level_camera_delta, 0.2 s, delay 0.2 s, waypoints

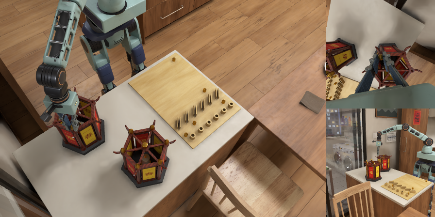R -310 944 494, -1 100 -7, -99 0 14, 17. Base. Camera 1190, 4 85 52, 100 -4 0

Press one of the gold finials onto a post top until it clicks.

R500516500500500500492 B500500500
